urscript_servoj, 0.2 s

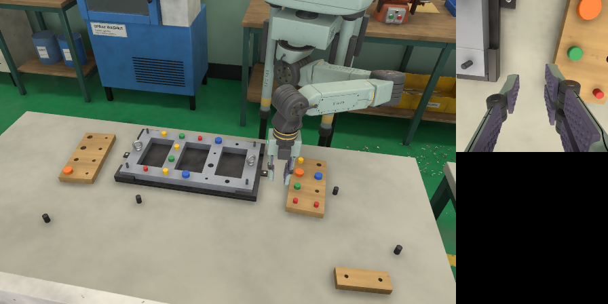R joints -71 103 77 107 73 98 119, 670 126 94, 0 -1 -100, -39 92 -1, 30. Torso joints 572. Base. Camera 1380 324 806, -67 -34 -66, -46 89 1
servoj([-1.2455, 1.7975, 1.3457, 1.8650, 1.2805, 1.7105, 2.0745])
rq_move(191)
set_torso([0.572])
set_base([0.000, 0.000, 0.0000])

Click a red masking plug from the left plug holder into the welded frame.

servoj([-1.2854, 1.7708, 1.3791, 1.7986, 1.3304, 1.7056, 2.1916])
set_base([0.000, 0.000, -0.0001])
